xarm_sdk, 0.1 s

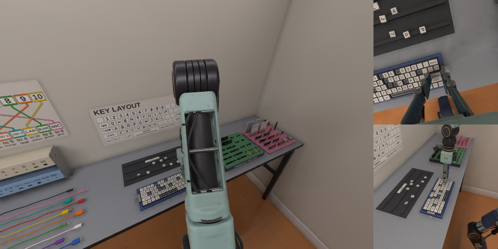R 399 -204 51, -1 0 -100, -17 -99 0, 30. Camera -7 84 716, 68 -47 -56, -57 -82 0
arm.set_servo_cartesian([398.8, -204.0, 50.7, -180.0, 0.4, -9.7])
arm.set_gripper_position(182)

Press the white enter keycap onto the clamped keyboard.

arm.set_servo_cartesian([398.2, -204.8, 46.7, -180.0, 0.4, -9.7])
arm.set_gripper_position(147)
